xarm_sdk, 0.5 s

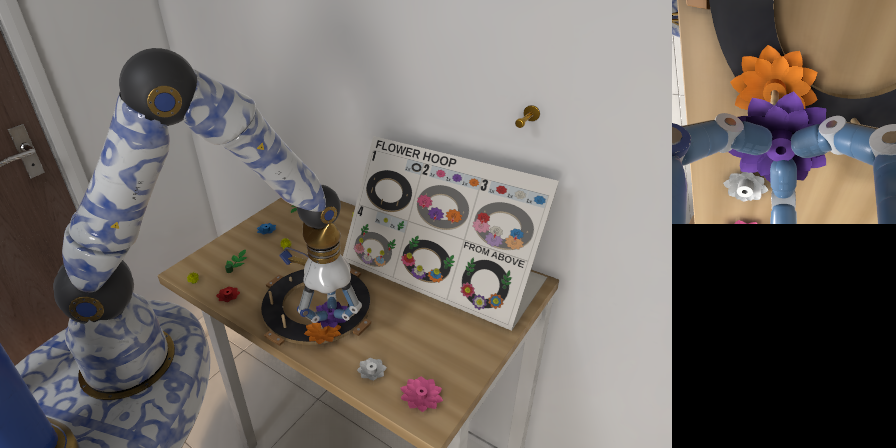R 302 -284 60, 1 0 -100, 76 -65 1, 15, tips 0 -18 132, 12 7 132, -12 7 131. Base. Camera -391 -595 777, 77 32 -56, 33 -94 -8
arm.set_servo_cartesian([302.2, -284.4, 59.6, 179.6, -0.2, 49.3])
arm.set_gripper_position(88)
arm.move_thumb(0.0, -17.9, 131.7)
arm.move_index(12.0, 7.5, 131.7)
arm.move_middle(-12.3, 6.8, 131.1)
base.move(0.0, 0.0, 0.0)

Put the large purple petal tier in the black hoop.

arm.set_servo_cartesian([284.6, -222.3, 59.5, 180.1, -0.1, 49.3])
arm.set_gripper_position(3)
arm.move_thumb(0.0, -5.1, 123.4)
arm.move_index(-5.9, -3.5, 116.8)
arm.move_middle(3.9, -2.0, 117.8)
